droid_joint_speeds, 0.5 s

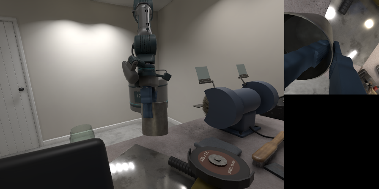R joints -16 51 84 0 33 116, 697 197 155, 21 6 -97, 97 -17 20, 5. Torso joints 386. Camera 1130 323 314, -93 -31 -19, -31 95 -6

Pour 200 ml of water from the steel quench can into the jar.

[0.21, 0.12, -0.35, 0.34, 0.06, -1.13, 1.00, 0.000]
